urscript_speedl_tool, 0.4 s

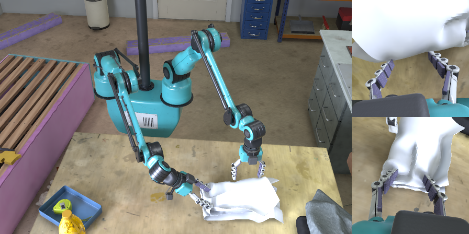R 126 1270 1008, 75 66 5, 7 -1 -100, 75. L 293 1238 1091, 0 100 0, -100 0 -9, 95. Camera 1291, 0 64 77, 100 0 0

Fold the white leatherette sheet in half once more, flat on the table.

speedl(in_tool([0.000, 0.000, 0.000, 0.00, 0.00, 0.00]), a=5) # right
rq_move(91) # right
speedl(in_tool([-0.009, 0.173, -0.071, 0.01, 0.00, -0.11]), a=5) # left
rq_move(174) # left
